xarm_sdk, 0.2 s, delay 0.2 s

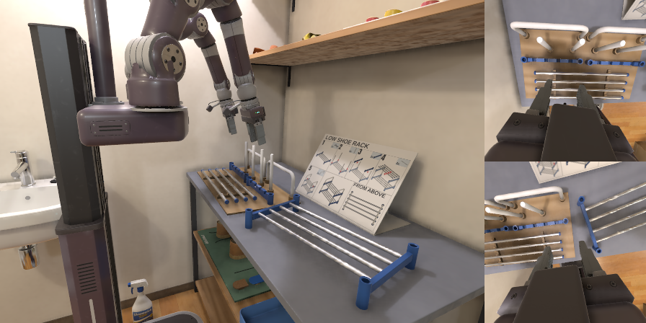R 428 11 275, 27 0 -96, 0 -100 0, 53. L 463 353 259, 22 -5 -97, -20 -98 1, 50. Base. Camera -12 -841 446, 39 88 -26, 92 -40 2
right.set_servo_cartesian([427.6, 10.9, 275.3, 179.8, -15.5, 0.1])
right.set_gripper_position(479)
left.set_servo_cartesian([462.8, 352.7, 259.2, 179.5, -13.0, -11.4])
left.set_gripper_position(452)
base.move(0.0, 0.0, 0.0)

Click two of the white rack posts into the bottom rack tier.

right.set_servo_cartesian([481.8, 90.8, 237.0, 180.6, -23.5, 0.3])
right.set_gripper_position(380)
left.set_servo_cartesian([519.1, 322.2, 237.4, 179.9, -19.7, -16.5])
left.set_gripper_position(398)
base.move(0.1, 0.0, 0.0)
